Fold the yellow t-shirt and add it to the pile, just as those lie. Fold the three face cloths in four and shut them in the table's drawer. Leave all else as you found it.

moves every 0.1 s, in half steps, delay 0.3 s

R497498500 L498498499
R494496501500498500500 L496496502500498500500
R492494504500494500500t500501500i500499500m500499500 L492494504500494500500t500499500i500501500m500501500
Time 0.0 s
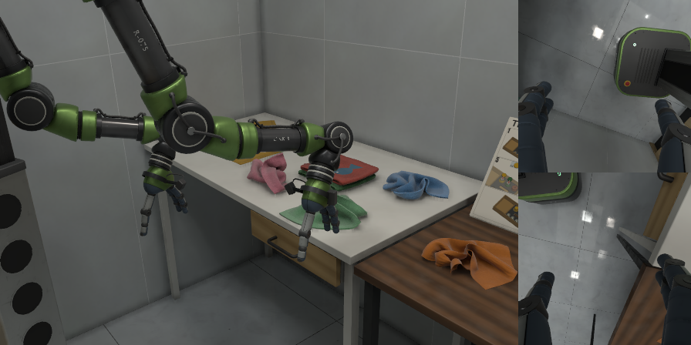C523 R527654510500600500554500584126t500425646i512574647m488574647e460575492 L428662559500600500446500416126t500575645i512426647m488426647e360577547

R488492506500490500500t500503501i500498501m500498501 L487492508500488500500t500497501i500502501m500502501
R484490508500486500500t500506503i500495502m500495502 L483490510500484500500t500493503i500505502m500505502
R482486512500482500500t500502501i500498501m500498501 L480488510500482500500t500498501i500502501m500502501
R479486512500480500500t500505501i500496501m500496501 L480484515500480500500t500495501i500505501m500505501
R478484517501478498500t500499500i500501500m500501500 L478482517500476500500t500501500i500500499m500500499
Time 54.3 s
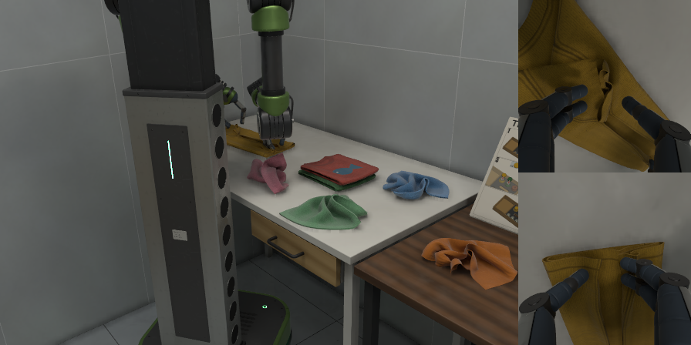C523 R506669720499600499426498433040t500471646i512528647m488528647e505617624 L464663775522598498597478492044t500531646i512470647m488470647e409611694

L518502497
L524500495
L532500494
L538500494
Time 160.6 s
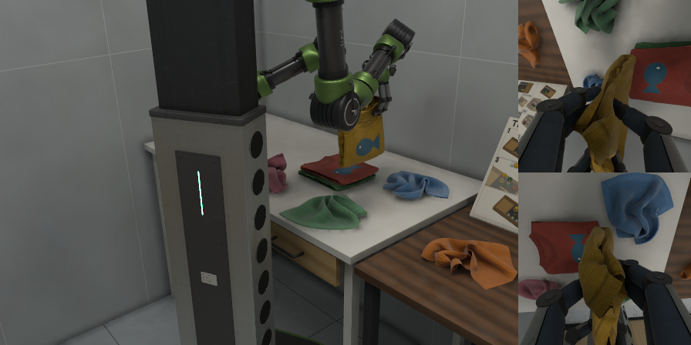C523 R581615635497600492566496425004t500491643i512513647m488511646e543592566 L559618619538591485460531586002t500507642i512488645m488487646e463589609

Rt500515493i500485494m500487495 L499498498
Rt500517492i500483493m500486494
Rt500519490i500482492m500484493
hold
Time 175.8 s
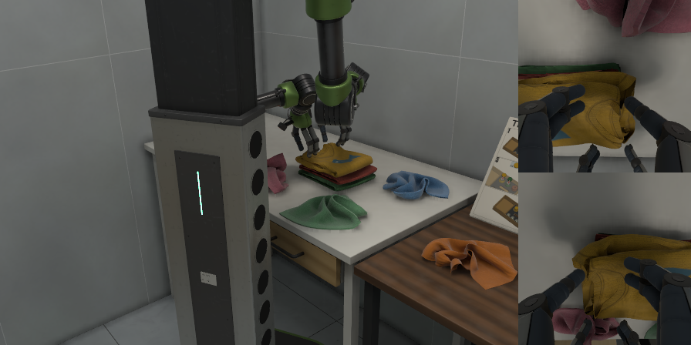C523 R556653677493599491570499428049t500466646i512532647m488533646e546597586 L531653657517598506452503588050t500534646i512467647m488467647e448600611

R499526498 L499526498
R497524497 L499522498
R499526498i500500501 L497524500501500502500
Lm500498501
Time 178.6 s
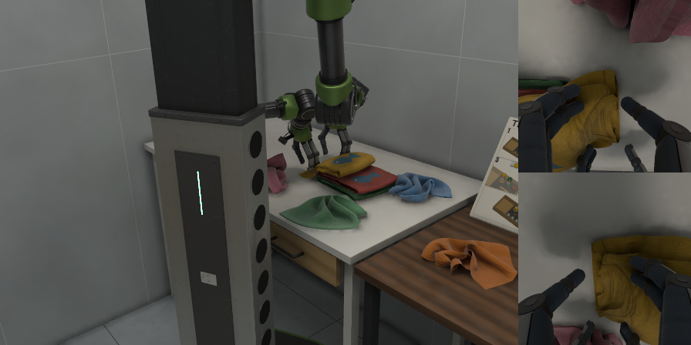C523 R556663677493599491570498428056t500466646i512539648m488540648e546596587 L531664656518598507453503588051t500531645i512460647m488466647e448600611

hold
hold
hold
hold
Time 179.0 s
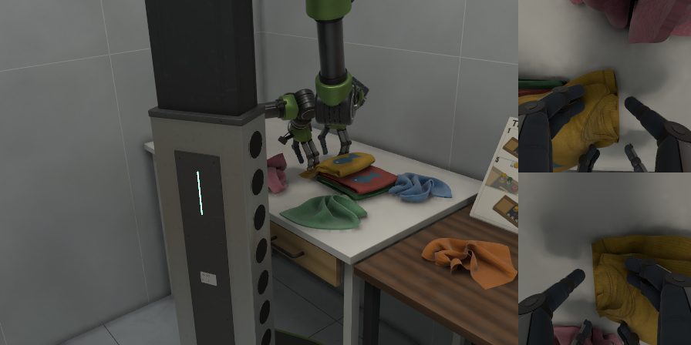C523 R556663677493599491570499428050t500466646i512533647m488534647e546596587 L531664657517598507453502588050t500535646i512467647m488467647e448600611

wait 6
R499498498 L499498498
R499488498 L499488498
R497478500 L499474498
R497462500 L499456498
R497448500 L497442500
R499440498 L496434501
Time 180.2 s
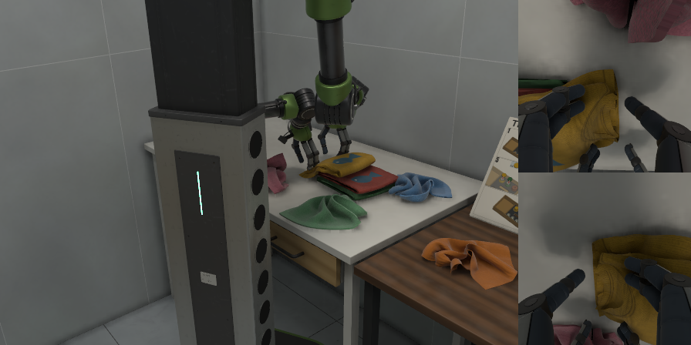C523 R556662677493599492570499428050t500466646i512533647m488533647e546596587 L531662657517598507453502588050t500535646i512467647m488467647e448600611

R499436498 L494434502499498498500
R499434496500502500500 L487436506497494497500
R499434493502502499500 L476440509497492497500
R500436484504504499500 L462442514496492498500
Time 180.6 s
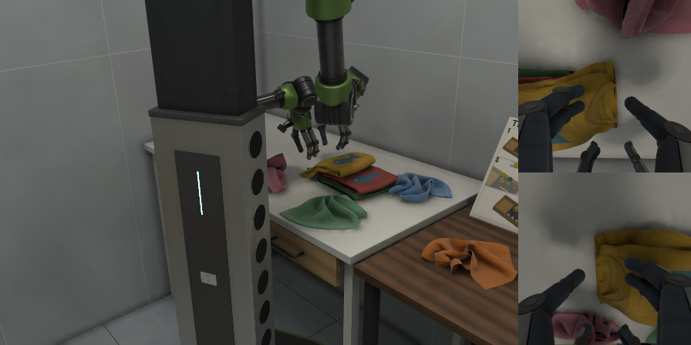C523 R556653677493599492570499428050t500466646i512533647m488533647e546597586 L531652657518598507453502588050t500535646i512467647m488467647e447600611

R499436480 L452446517496492498500
R501438476502504499500 L443452519496492498500
R501442476502502499500 L439458520497492497500
R502454477502502499500 L446468519497494497500
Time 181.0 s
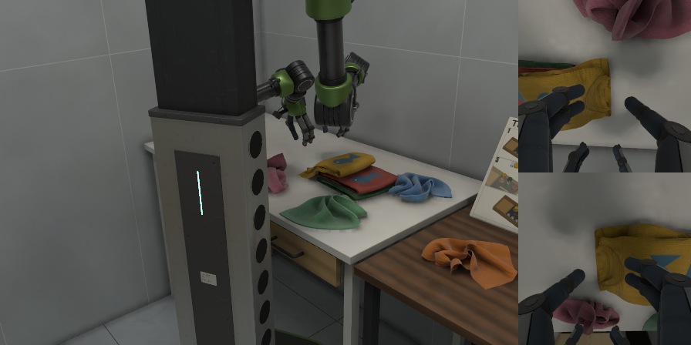C523 R556642676494600494568500427050t500466646i512533647m488533647e546597585 L526641659519598505449505586050t500535646i512467647m488467647e446601610

R501466483502502499500 L456476516499496498500
R501480489 L474486509
L488494502500498500500
hold
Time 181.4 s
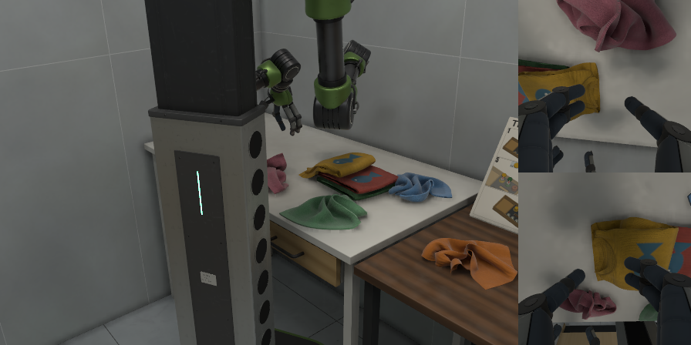C523 R556632672494600495567500426050t500466646i512533647m488533647e545598582 L516634663521598504445508583050t500535646i512467647m488467647e440601609

hold
hold
hold
R497500500
R497500503
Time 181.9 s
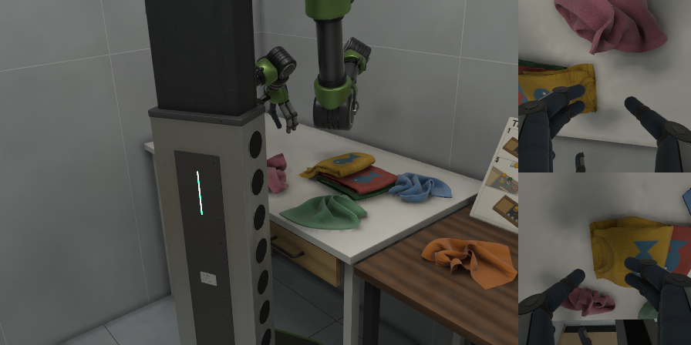C523 R556630671495600495567500426050t500466646i512533647m488533647e545598581 L514633663521598504444508583050t500535646i512467647m488467647e439601608

hold
hold
hold
R502500490
R506500482t500501500m500499500
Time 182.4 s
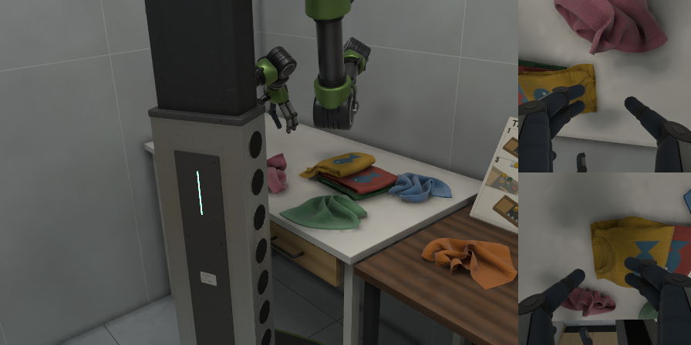C523 R556630671495600495567500426050t500466646i512533647m488533647e545598582 L514633663521598504444508583050t500535646i512467647m488467647e439601608

R511500473502502499500
R514500467
R518504459502504499500i500499500m500499500
R521506454502504499500t500501500
R524510448503504497500t500504499i500497500m500497500
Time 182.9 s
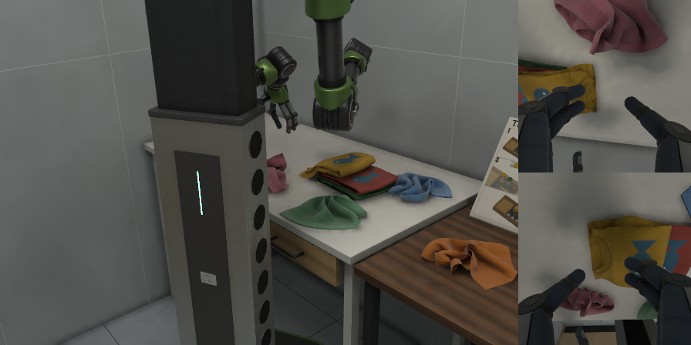C523 R557631669495600495567500425049t500466646i512533647m488533647e545598580 L514633664521598504444508583050t500535646i512467647m488467647e439601608

R526512441502504496500t500502500m500498500
R527516438502506496500t500504499i500497499m500497499
R527518438t500501500i500499500m500499500
R526520441500506497500i500499500m500499500
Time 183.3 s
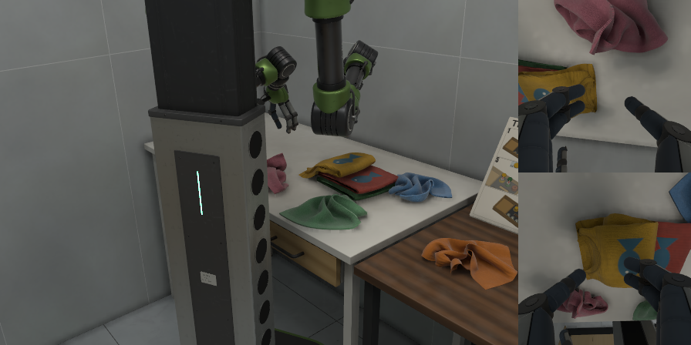C523 R561632661496600497565501424047t500468646i512532647m488532647e543600573 L514633663521598504444508583050t500535646i512467647m488467647e439601608

R525522443500506497500
R525522445502506496500i500499500m500499500
R523524444502504496500i500500501
R522526445502504496500t500504500i500498500m500497500
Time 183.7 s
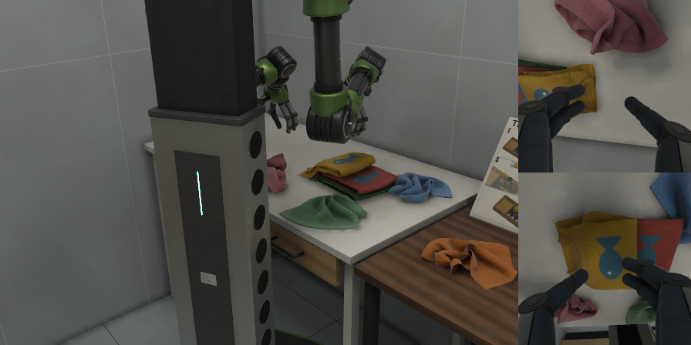C523 R566635650497600498562500422042t500470645i512530646m488530647e540601564 L514633663521598504444508583050t500535646i512467647m488467647e439601608

R523526447502504496500t500501500m500498500
R522528445500506497500t500504499i500496499m500497499
R522532442t500501500i500499500m500499500
R522536442499504498500t500500501i500499500
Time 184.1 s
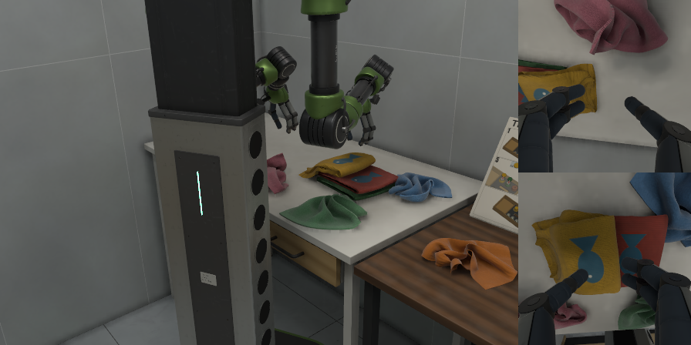C523 R571640641499600499560500420041t500471645i512529647m488529647e535601556 L514633663521598504444508583050t500535646i512467647m488467647e439601608

R522542445499504498500t500499500m500501500
R518546453499504498500i500499500m500499500
R513548463497504497500
R509548477
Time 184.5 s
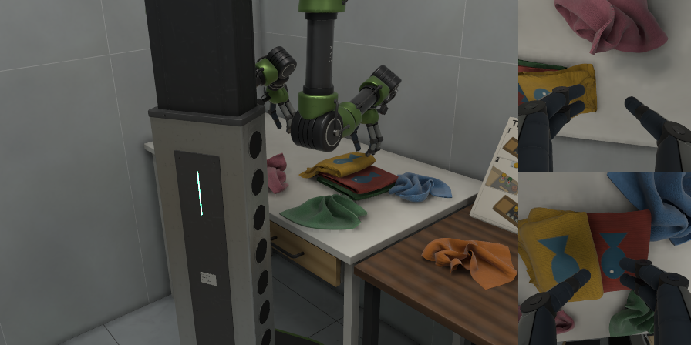C523 R575645631500600500557500418037t500473645i512527646m488527646e530600551 L514633663521598504444508583050t500535646i512467647m488467647e439601608

R503548487
R502544496
R499538498500500500500
R500530500
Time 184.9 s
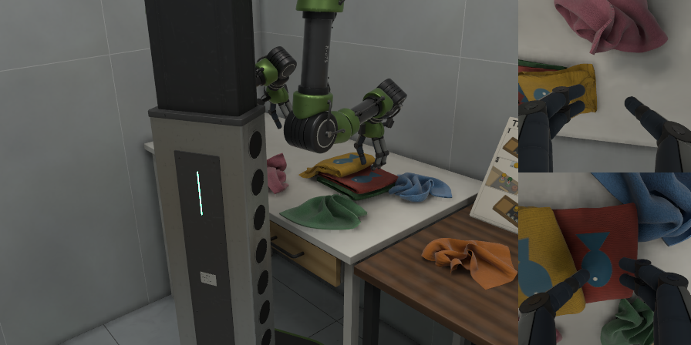C523 R578654624501600499555498417036t500472645i512526646m488526646e527600548 L514633663521598504444508583050t500535646i512467647m488467647e439601608

R499522498
R499514498t500500501
hold
Rt500501501i500498500m500499500
